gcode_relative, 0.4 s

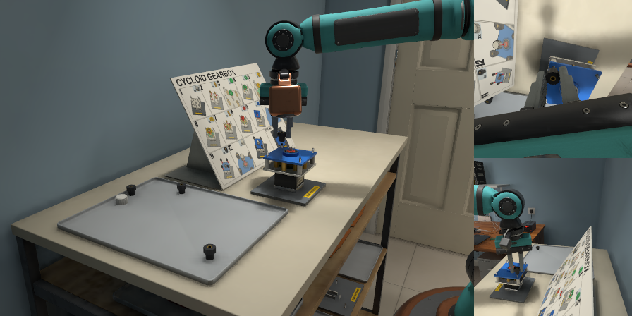R 552 272 132, 0 0 -100, -82 -58 0, 21. Base. Camera -6 1088 399, 62 -72 -32, -76 -65 0

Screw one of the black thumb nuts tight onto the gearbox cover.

G91 G1 X-0.1 Y-0.1 Z-9.7 A0.2 B-0.3 C-1.0 S0.0
